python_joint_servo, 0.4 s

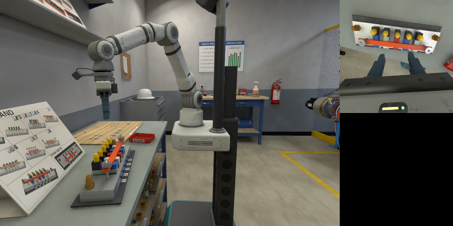R joints -56 28 86 0 66 33, 383 477 230, -1 0 -100, 38 -92 0, 50. Torso joints 527. Base. Camera 89 1102 347, 9 -98 -18, -100 -9 -2
arm.servo_j([-0.973, 0.494, 1.501, 0.006, 1.148, 0.580])
arm.gripper.move(0.050)
torso.move(0.527)
base.move(0.000, 0.000, 0.000)

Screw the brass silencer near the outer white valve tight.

finish()
